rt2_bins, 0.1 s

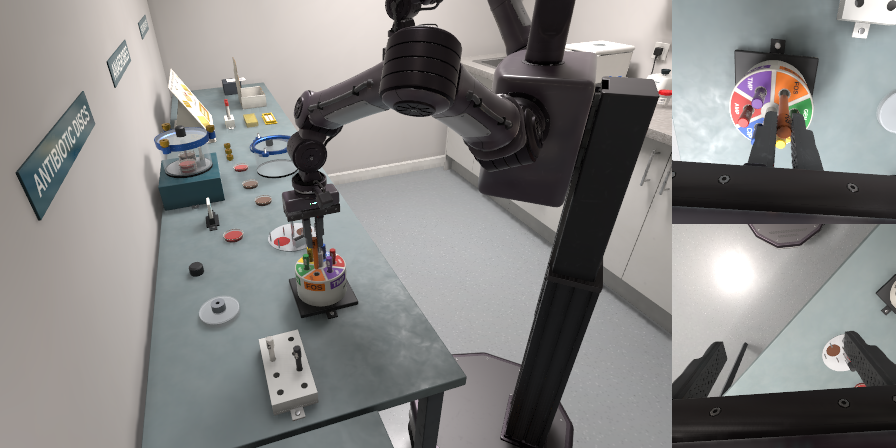R 374 -38 394, 0 0 -100, 0 100 0, 110. L 413 359 177, 0 0 -100, 70 71 0, 12. Base. Camera -9 1006 695, 42 -74 -53, -88 -47 -4

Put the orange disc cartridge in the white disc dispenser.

0 128 128 128 128 128 128 0 128 128 124 128 128 128 254 128 128 128
